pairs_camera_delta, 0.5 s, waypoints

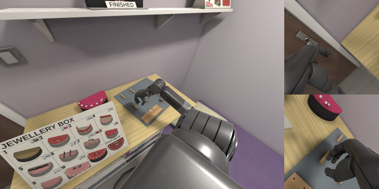R -14 63 694, -3 71 70, -86 -37 34, 17, tips 15 31 125, 24 63 125, 6 62 125, -10 40 66, -22 39 60. L -742 181 293, -1 72 69, 35 65 -67, 96, tips 15 13 123, 23 -104 125, 6 -106 126, -10 -40 66, -21 -39 59. Base. Head -47 43. Camera 629, 2 -72 -70

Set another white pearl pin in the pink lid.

R: position x=+77 y=+49 z=+23 rotation rx=+0.0 ry=-0.1 rz=-0.7 grip=+1 thumb thumb_x=+0 thumb_y=+0 thumb_z=+0 index index_x=+0 index_y=+0 index_z=+0 middle middle_x=+0 middle_y=+0 middle_z=+0 ring ring_x=+0 ring_y=+1 ring_z=-1 little little_x=+0 little_y=+0 little_z=+0 | L: rotation rx=-0.5 ry=+0.2 rz=+0.5 thumb thumb_x=+0 thumb_y=+0 thumb_z=+0 index index_x=+0 index_y=-2 index_z=+0 middle middle_x=+0 middle_y=+0 middle_z=+0 little little_x=+0 little_y=+0 little_z=+0 | base forward=+0 left=+0 turn_left=+0.0
